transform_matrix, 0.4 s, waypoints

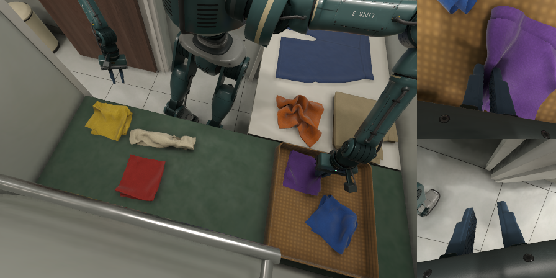R 239 -355 737, 31 7 -95, 69 -70 17, 29. L 243 624 836, 8 12 -99, 25 -96 -9, 9. Base. Camera 575 290 1530, -33 -13 -93, -48 88 5
right matrix: 0.653 0.692 0.307 0.239 0.711 -0.700 0.067 -0.355 0.261 0.174 -0.949 0.737; gripper: 0.029
left matrix: 0.966 0.248 0.077 0.243 0.239 -0.964 0.117 0.624 0.103 -0.095 -0.990 0.836; gripper: 0.009
base: 0.000 0.000 0.000

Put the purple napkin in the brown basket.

right matrix: 0.653 0.692 0.307 0.239 0.711 -0.700 0.067 -0.354 0.261 0.174 -0.949 0.737
left matrix: 0.965 0.249 0.084 0.209 0.228 -0.953 0.198 0.718 0.129 -0.172 -0.977 0.829; gripper: 0.006
